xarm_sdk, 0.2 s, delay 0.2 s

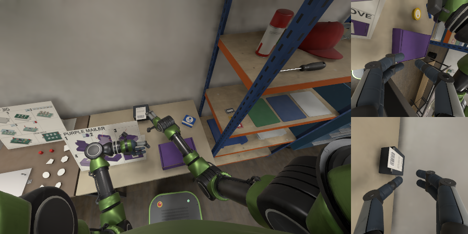R 633 112 182, 78 54 -31, 26 18 95, 28, tips 0 -23 145, 12 22 147, -12 22 146. L 394 130 223, 16 -62 -77, 16 -75 64, 21, tips 0 20 145, 12 -19 147, -12 -19 146. Base. Head -6 56. Camera 104 -6 936, 56 -6 -83, -10 -99 0
right.set_servo_cartesian([632.6, 112.3, 181.9, 108.2, 0.0, 125.0])
right.set_gripper_position(189)
right.move_thumb(0.0, -23.1, 145.2)
right.move_index(11.5, 22.2, 146.7)
right.move_middle(-11.5, 22.0, 146.2)
left.set_servo_cartesian([393.7, 129.9, 222.5, 140.0, -1.1, 12.7])
left.set_gripper_position(144)
left.move_thumb(0.0, 19.8, 145.3)
left.move_index(11.5, -18.9, 146.6)
left.move_middle(-11.5, -18.6, 146.3)
base.move(0.0, 0.0, 0.0)
head.move(-5.9, 55.9)

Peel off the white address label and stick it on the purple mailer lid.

right.set_servo_cartesian([632.7, 111.7, 135.6, 108.2, 0.0, 124.9])
right.set_gripper_position(191)
right.move_thumb(0.0, -23.3, 145.3)
right.move_index(11.5, 22.5, 146.8)
right.move_middle(-11.5, 22.4, 146.5)
left.set_servo_cartesian([393.0, 130.4, 176.7, 140.0, -1.2, 12.7])
left.set_gripper_position(146)
left.move_thumb(0.0, 20.1, 145.2)
left.move_index(11.5, -18.5, 146.7)
left.move_middle(-11.5, -18.9, 146.4)
